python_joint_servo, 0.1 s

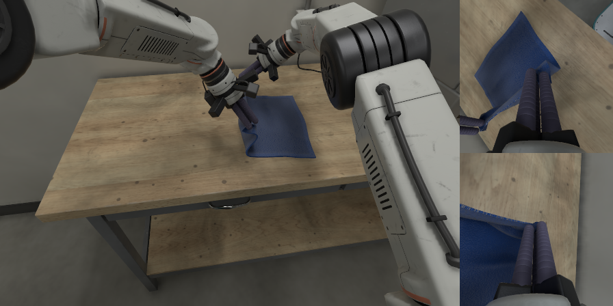R joints 120 -2 -21 50 91 -82 20, 862 -171 103, 32 63 -71, 32 63 71, 9. L joints 138 -8 28 76 40 -64 83, 632 -144 101, -8 -53 -85, -80 54 -26, 9. Torso joints 646. Camera 136 -14 506, 69 -10 -72, -15 -99 0
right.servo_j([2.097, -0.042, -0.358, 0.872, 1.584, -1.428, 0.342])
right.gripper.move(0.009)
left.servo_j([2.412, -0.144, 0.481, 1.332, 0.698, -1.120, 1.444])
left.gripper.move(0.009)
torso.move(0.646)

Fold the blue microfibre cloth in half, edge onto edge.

right.servo_j([2.077, 0.007, -0.364, 0.861, 1.579, -1.455, 0.316])
right.gripper.move(0.000)
left.servo_j([2.359, -0.141, 0.534, 1.331, 0.725, -1.032, 1.378])
left.gripper.move(0.004)
